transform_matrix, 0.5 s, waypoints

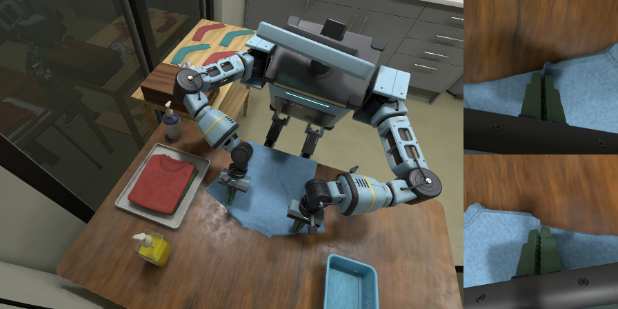R 588 -126 26, 57 4 -82, 8 -100 0, 3. L 571 142 24, 23 1 -97, 8 -100 1, 3. Base. Camera 924 11 871, -53 -22 -82, -43 90 4
right matrix: 0.821 0.083 0.565 0.588 0.071 -0.997 0.043 -0.126 0.567 0.005 -0.824 0.026; gripper: 0.003
left matrix: 0.969 0.083 0.231 0.571 0.083 -0.996 0.010 0.142 0.231 0.010 -0.973 0.024; gripper: 0.003
base: 0.000 0.000 0.000

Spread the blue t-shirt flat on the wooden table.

right matrix: 0.843 0.118 0.525 0.633 0.105 -0.993 0.055 -0.112 0.528 0.009 -0.849 0.025; gripper: 0.000
left matrix: 0.950 0.121 0.288 0.609 0.119 -0.993 0.026 0.158 0.288 0.010 -0.957 0.024; gripper: 0.000
